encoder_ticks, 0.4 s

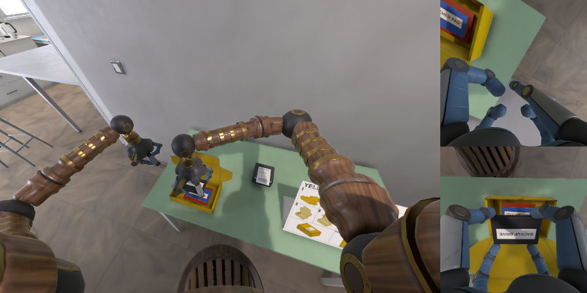R joints 14 79 -97 118 77 -89 79, 453 98 206, 0 -1 -100, 90 43 -1, 108, tips 0 -65 179, 63 -1 178, -1 62 178, -62 1 178. L joints 69 65 -89 110 70 -96 1, 618 356 177, 1 -8 -100, -79 61 -6, 14, tips 0 -1 178, 34 0 132, 0 -34 132, -34 0 132. Torso joints 422. Base. Camera 116 -2 864, 66 -4 -75, -6 -100 0
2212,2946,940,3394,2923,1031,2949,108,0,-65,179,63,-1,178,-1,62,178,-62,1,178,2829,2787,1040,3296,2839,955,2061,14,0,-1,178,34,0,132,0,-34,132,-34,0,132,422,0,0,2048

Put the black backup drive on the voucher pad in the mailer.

2183,2890,885,3335,2848,1075,2956,93,0,-58,178,49,7,176,8,51,176,-50,-8,176,2829,2786,1040,3296,2839,956,2061,13,0,0,179,34,0,132,0,-34,132,-34,0,132,422,0,0,2048
